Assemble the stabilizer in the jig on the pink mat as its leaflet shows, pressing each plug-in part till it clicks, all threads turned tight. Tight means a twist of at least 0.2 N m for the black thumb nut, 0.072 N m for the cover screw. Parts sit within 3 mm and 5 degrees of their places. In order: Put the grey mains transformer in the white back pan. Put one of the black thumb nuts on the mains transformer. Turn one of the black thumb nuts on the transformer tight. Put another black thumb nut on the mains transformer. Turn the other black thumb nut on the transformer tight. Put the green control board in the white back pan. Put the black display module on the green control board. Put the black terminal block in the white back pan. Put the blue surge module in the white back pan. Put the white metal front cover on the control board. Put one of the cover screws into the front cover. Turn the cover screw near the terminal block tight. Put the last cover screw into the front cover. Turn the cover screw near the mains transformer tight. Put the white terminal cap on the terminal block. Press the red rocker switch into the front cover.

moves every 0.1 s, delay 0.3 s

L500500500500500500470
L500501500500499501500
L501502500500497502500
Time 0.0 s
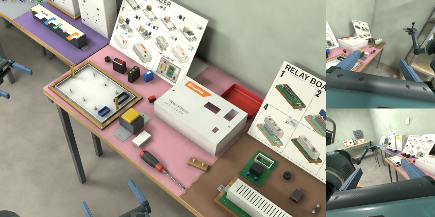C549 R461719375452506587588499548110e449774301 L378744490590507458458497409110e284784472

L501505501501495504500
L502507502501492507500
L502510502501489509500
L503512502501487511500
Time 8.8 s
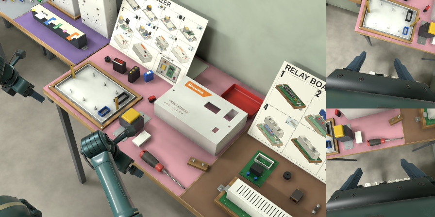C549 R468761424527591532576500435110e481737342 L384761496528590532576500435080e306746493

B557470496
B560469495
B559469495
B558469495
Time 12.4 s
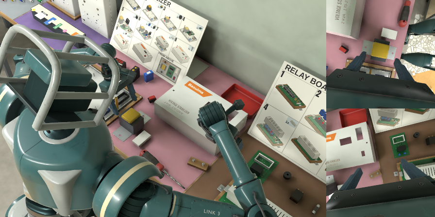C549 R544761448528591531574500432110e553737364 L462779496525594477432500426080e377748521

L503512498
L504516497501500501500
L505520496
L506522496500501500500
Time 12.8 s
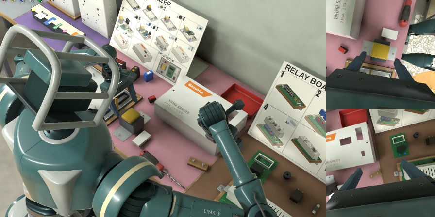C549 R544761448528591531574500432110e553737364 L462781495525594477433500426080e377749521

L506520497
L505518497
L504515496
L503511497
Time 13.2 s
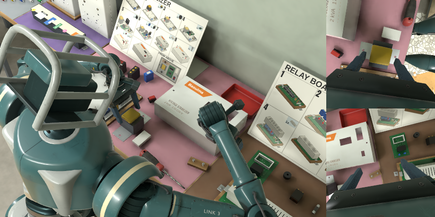C549 R544761448528591531574500432110e553737364 L465790494524594477432500427080e378753519

L502508498
L501505499
hold
hold
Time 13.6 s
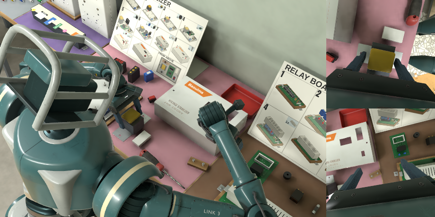C549 R544761448528591531574500432110e553737364 L466795492525594477432500427080e380755518

L500500500500500501460
L500500500500500501460
L500500500500500500460
L500500500500500500460
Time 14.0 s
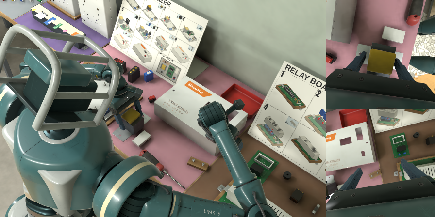C549 R544761448528591531574500432110e553737364 L466797492524594477432500427080e380756518

L500500500500500500460
L500500500500500500490
L500500500500500500490
L500500500500500500490
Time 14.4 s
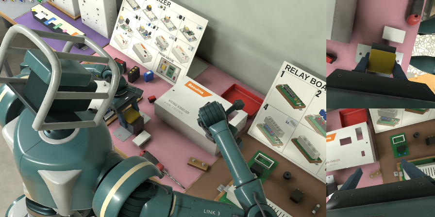C549 R544761448528591531574500432110e553737364 L466797492524594477432499427056e380756518

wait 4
L500495500
L500488499
L500474499
L501460500
L499446502500499499500
L498447503500496499500
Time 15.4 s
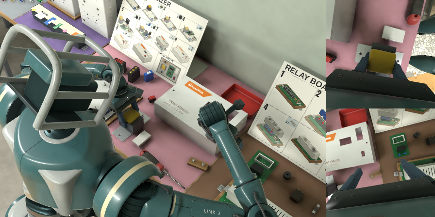C549 R545762448528591531574500432110e553737364 L466796492523595477432499427055e380756518

L495456507500490498500
L491468511500482498500
L486478518500474499500
L483484522500467499500
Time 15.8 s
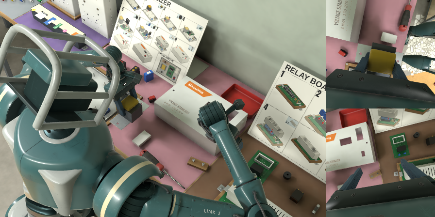C549 R545761448528591531574500432110e553737365 L466778493524595478435499424056e383750521

L481489523500465499500
L480489522500466499500
L480489522500467499500
L480489523500466499500
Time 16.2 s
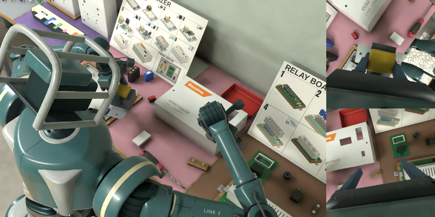C549 R545762448528591531574500432110e553737364 L459771501531594490472500404056e374745522

L481491522500466499500
L480491522500466499500
L479492522500466500500
L478493522500466500500
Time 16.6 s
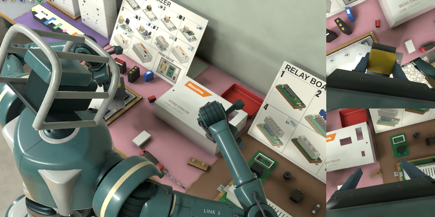C549 R545762448528591531574500432110e553737364 L452770510533594505516500401056e363740519

L479493520500467499500
L479493521501466499500
L478493520501466500500
L478494521501465500500
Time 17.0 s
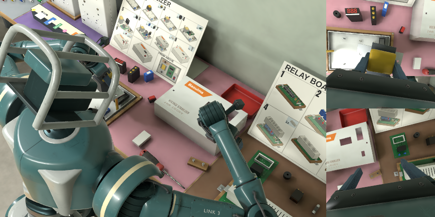C549 R545762448528591531574500432110e553737364 L442769521525594522567499426056e357736517

L478494520501466500500
L478495519500466500500
L478496519500466500500
L478497518501466500500
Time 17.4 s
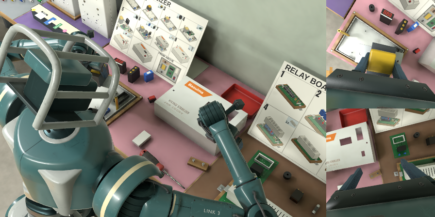C549 R545762448528591531574500432110e553737364 L433769530511594532595500468056e354734516

L477497518501465500500
L477497519501464500500
L478498518501466500500
L480501515500468500500
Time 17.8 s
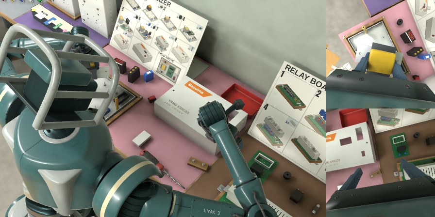C549 R544762448528591531574500432110e553737364 L424771539494594533598500519056e354734516

L484507511500475500500
L490514507501483500500
L495519504501490501500
L498520501500496501500
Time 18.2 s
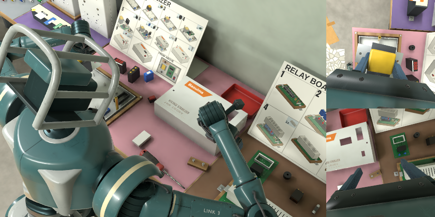C549 R544762448528591531574500432110e553737364 L414774547479594525577500564056e354735516

L500515499
L501507498501500500500
L501499498
hold
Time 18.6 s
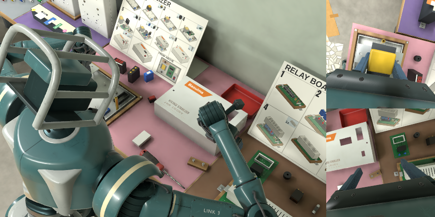C549 R544762449528591531574500432110e553737364 L412785549475594522568500573056e354737515

L501492498
hold
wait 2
L501492498
hold
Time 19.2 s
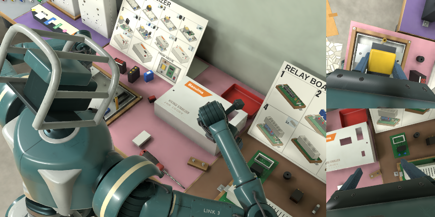C549 R544762448528591531574500432110e553737364 L412788549476594523568500573056e353738514

L501492498
L501492498501499501500
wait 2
L501496497500500501500
L501499496500500502500
L501500497
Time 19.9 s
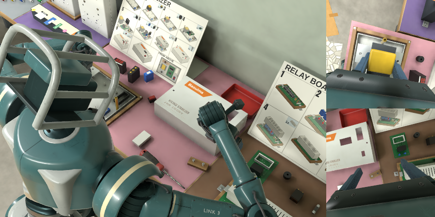C549 R544762448528591531574500432110e553737364 L412787548475594523567500574056e354739515

L501498499
L501497499
L501498498
L500498498
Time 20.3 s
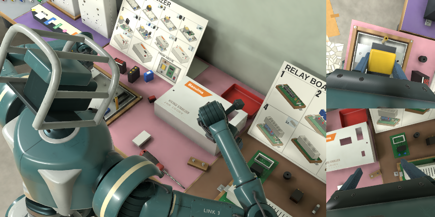C549 R544762448528591531574500432110e553737364 L412789548473594522568502574056e355740515

L500498498
L501498499
L501498499
hold
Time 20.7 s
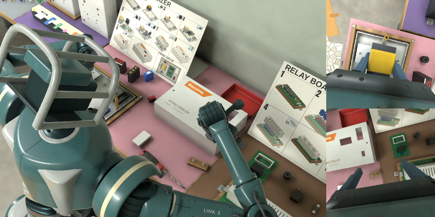C549 R544762448528591531574500432110e553737364 L413791548474594522568501574056e355740515

hold
hold
hold
L501494499
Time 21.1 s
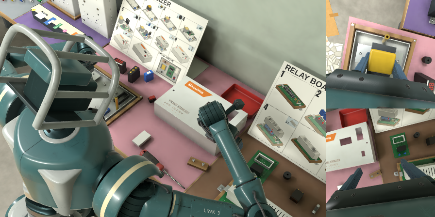C549 R544762449528591531574500432110e553737364 L412793548474594522567501574056e355741514

L501495499
L501497498
L501497498
L501498498
L501498499
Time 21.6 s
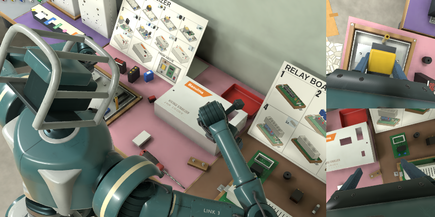C549 R544762448528591531574500432110e553737364 L412794548474594522567501574056e355741514

L501498499
hold
L500496498
hold
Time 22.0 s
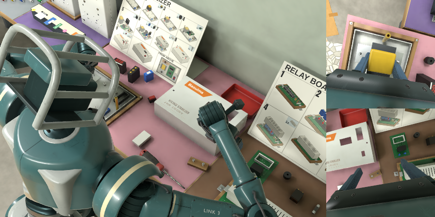C549 R544762448528591531574500432110e553737364 L413796548473594523567501574056e355742514

hold
L500494498
L499499499500500500512
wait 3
L500501499
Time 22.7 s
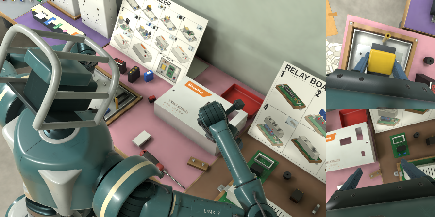C549 R545762448528591531574500432110e553737364 L412795548474594523567501574062e355741514

hold
hold
hold
hold
hold
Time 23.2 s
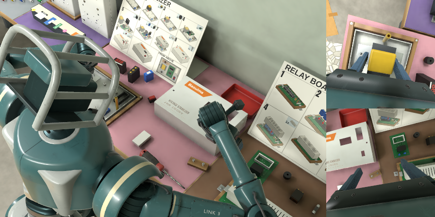C549 R544762448528591531574500432110e553737364 L412795547474594523567501574068e355741514

L500501501
hold
L500501500
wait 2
L501497499
L501494499
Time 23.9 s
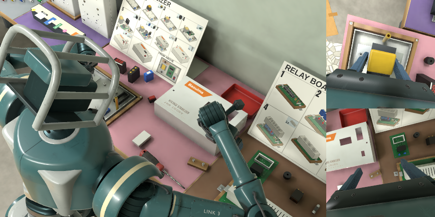C549 R544762448528591531574500432110e553737364 L412796548474594523567501574068e355742514

L503487498
L504481497
L505474496e503493504
L506471497500499499474
L507471502499497498500
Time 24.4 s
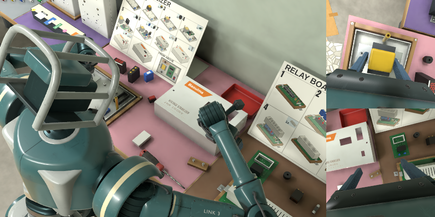C549 R544762448528591531574500432110e553737364 L413794547474594523567501574068e355741514

L510477509498495497500e510496507
L513485519497492495500e514494509
L515492526497489493500e517494510
L518498532496487492500e521499510
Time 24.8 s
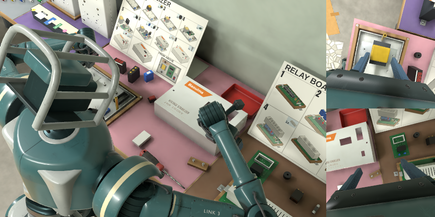C549 R544761448528591531574500432110e553737364 L416782546475594522566500575056e357739516

L520500537496486491500
L521502537496485490500
L519502535496486491500
L518503534496487491500
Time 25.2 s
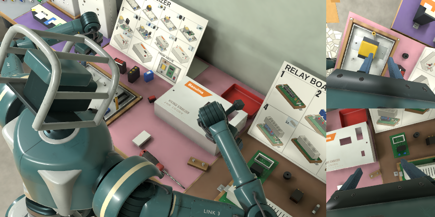C549 R544762448528591531574500432110e553737364 L422777557481597514554499584042e365737520

L518504533497487492500
L515507528498489493500
L511509520499492495500
L506509512499495497500
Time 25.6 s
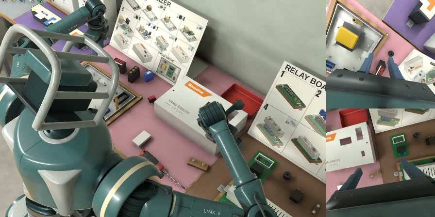C549 R544761448528591531574500432110e553737364 L431778572492600504535499594042e377739524

L503507506
L501504502
hold
hold
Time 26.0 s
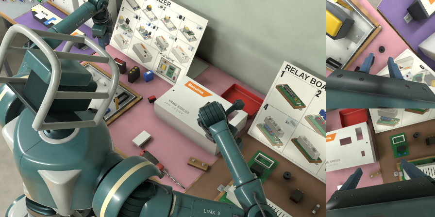C549 R544761448528591531574500432110e553737364 L436782581500600499522501597042e387739525

hold
L500503500
L500507500
L500513500
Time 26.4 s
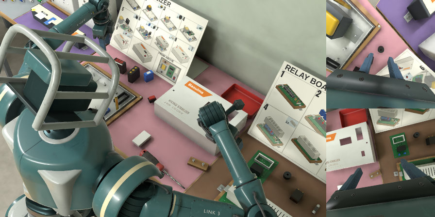C549 R544761448528591531574500432110e553737364 L436782581500600500522500598042e387739525

L500518500
L500520500
L500521500
L500520500
